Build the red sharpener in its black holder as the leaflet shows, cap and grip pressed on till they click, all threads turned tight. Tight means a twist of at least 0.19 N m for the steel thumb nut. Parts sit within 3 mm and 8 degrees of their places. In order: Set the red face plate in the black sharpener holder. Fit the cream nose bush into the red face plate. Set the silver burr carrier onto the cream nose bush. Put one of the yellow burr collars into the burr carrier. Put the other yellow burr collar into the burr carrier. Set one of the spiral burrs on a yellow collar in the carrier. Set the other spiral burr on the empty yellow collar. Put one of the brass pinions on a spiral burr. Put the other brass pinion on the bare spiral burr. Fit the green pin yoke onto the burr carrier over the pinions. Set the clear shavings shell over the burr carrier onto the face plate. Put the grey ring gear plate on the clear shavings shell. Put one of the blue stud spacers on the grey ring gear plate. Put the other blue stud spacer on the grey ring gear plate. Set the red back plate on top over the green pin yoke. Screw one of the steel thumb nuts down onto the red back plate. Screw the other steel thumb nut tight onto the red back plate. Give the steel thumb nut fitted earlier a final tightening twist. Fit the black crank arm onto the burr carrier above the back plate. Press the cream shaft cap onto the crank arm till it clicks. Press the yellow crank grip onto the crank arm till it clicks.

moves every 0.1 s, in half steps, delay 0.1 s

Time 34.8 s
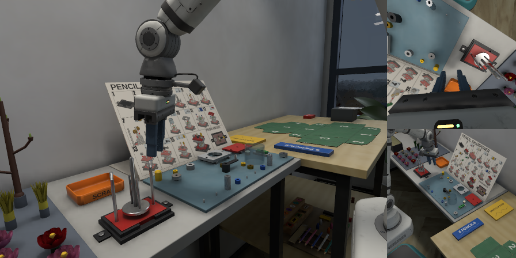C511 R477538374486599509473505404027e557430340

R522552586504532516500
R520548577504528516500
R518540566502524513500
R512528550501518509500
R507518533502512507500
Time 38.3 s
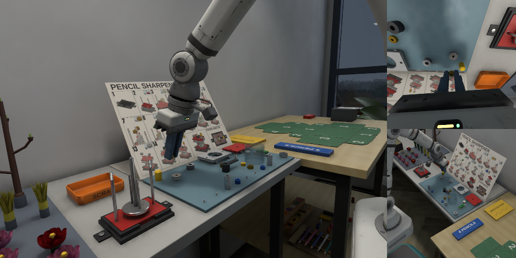C511 R482545391474595519441500419012e559430345

R482450409498510499500
R482452409498508499500
R482452409500508500500
R484452409500508500500
R485456412500508500500
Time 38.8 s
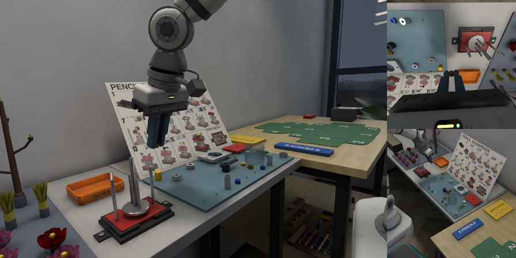C511 R477531367476595522434500425012e566426333

R485470424498508499500
R486490437498508499500
R489516453
R493534467
R498546480
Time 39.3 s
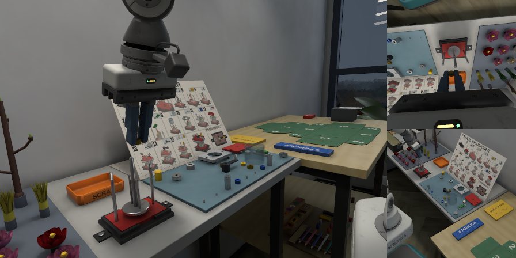C511 R473526348478595523429500430012e567426328

R499548491
R499546496
R499536498
R500520500
hold
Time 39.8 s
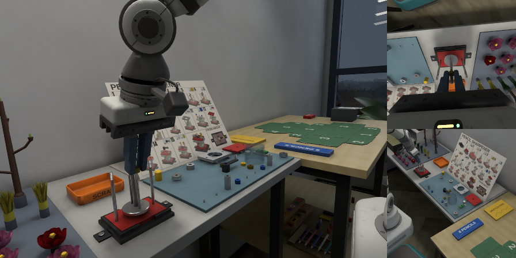C511 R472537345478595523429500429012e560427328

hold
hold
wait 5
R500506500
R500512500
R500518500
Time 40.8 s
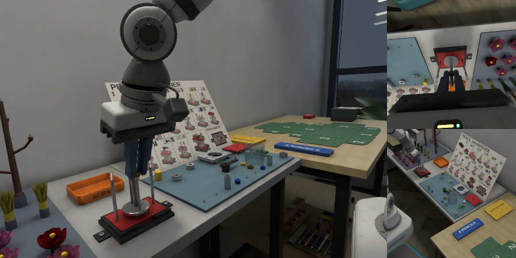C511 R472539345478595523429500429012e560428328

R500520500
R500532500
R502542501
R500548500
R500546500
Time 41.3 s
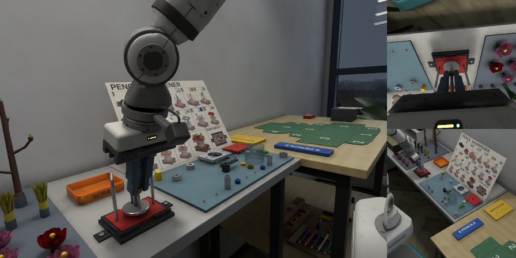C511 R473547345478595523429500429012e555429328

R500534500
R500522500
hold
hold
R502500501
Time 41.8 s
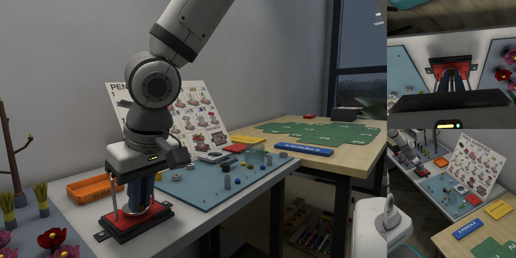C511 R472554345478595523429500429012e549432329

hold
R500500500500500500510
hold
hold
hold
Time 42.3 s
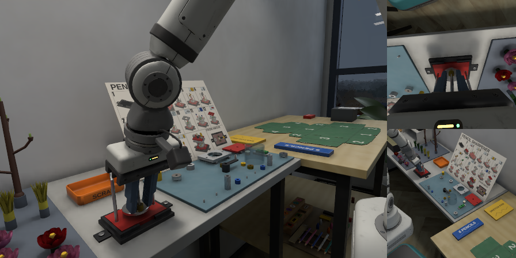C511 R472554345478595523429500429022e549432329

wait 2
R500476500
R500448500
R502422499
R502408501
R505402506
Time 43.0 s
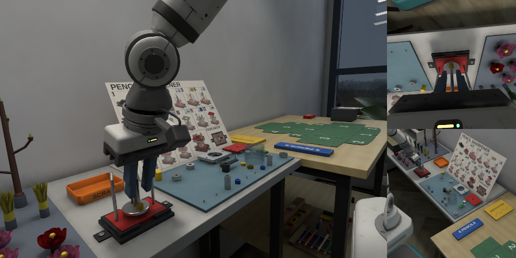C511 R473545345478595523429500429022e556429328

R512408516501498498497
R531440535503484490500
R548476554505468483500
R561506567505458476500
R568520573503454476500
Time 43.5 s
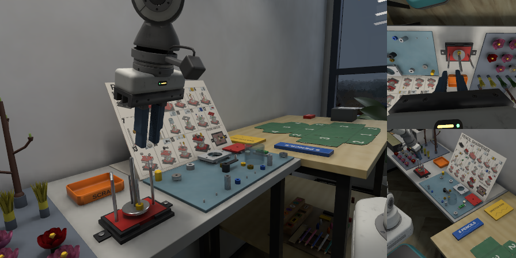C511 R479526352481596522438506421019e570425329

R571526576503454476500
R570528578503454476500
R569528575503454476500
R569530575501454477500
R571528576499454477500
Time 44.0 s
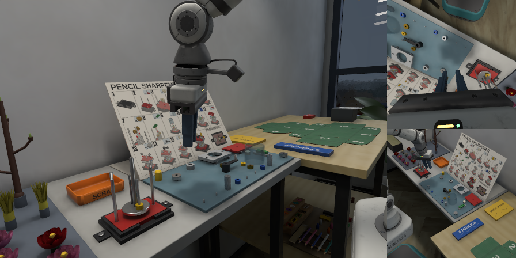C511 R498533372494598518479517404019e574424333

R570528578499454477500
R568528577496454478500
R569530575496454478500
R569528575494452477500
R564528570492452477500
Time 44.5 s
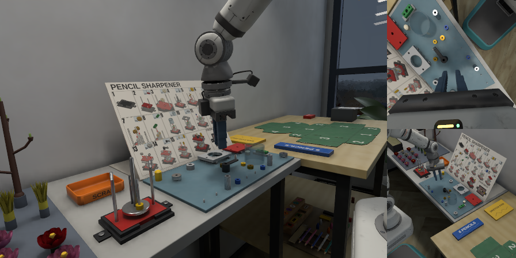C511 R517540392506599515524513404019e572425340

R552524556492456479500
R538522541493462481500
R531528537497478489500
R529536534
R522538525
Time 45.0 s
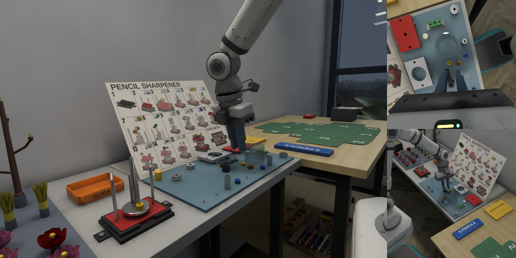C511 R530547406518598512557500418019e568428350

R509534511
R501520502
R500506500
hold
R500500500
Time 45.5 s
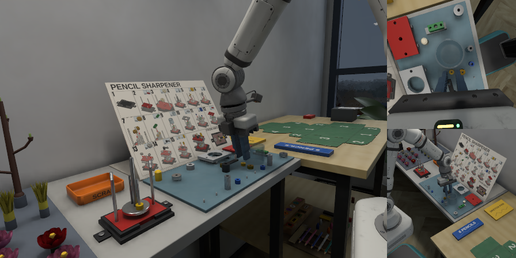C511 R533554409518598513557500418019e565430355

hold
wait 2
R500512500
R500524500
R500526500
R500520500
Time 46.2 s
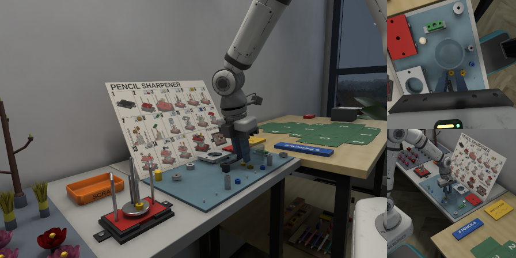C511 R533557409518597513557500418019e564431356

hold
hold
hold
R500500500500498500481
hold
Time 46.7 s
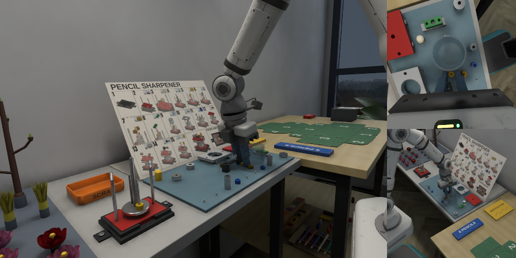C511 R533560409518598513557500418019e563432358

hold
hold
hold
hold
hold
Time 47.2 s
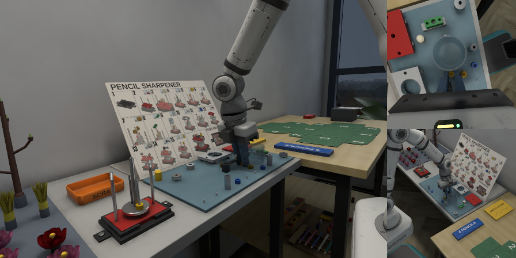C511 R533560409518598513557500418012e563432358

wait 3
R498480499
R497456497
R487434488
R475422478500502500500
R461422463499506502500
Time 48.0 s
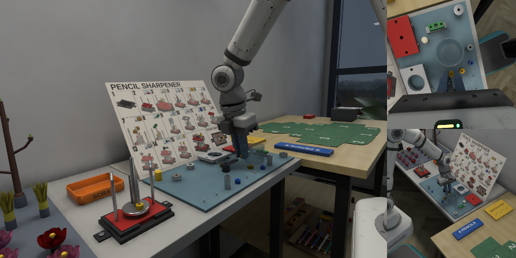C511 R532551408518598513557500418012e566429353

R449430453499516502500
R443444447499536504500
R440456444498556506500
R433462438498562508500
R427464432496558505500
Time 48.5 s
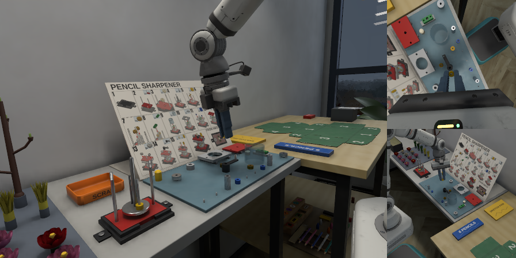C511 R518534396518598508535502406012e569427343

R424466427497554503500
R422468426498552501500
R422468426498550501500
R422468428498550501500
R423472429496554499500
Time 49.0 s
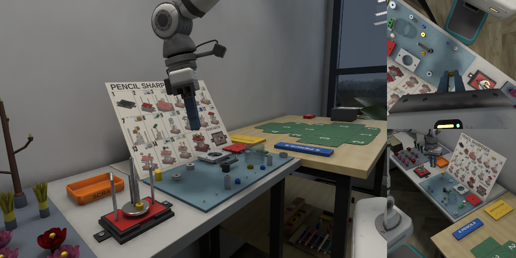C511 R498525377517599498485500401012e563428341

R425478429497558497500
R433486438497560495500
R447494448497558495500
R458502460497542497500
R462510466498524499500
